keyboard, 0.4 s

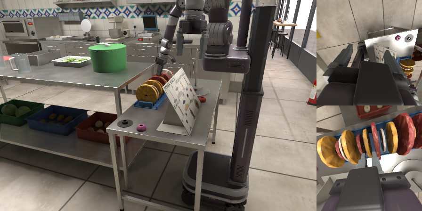R -6 431 1529, -27 96 7, 38 4 92, 19. L 121 160 832, -6 99 -8, -75 1 67, 94. Base. Camera 1328, -1 41 91, 100 3 0

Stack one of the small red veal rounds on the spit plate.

R> a12 f4 s21 q2 l4
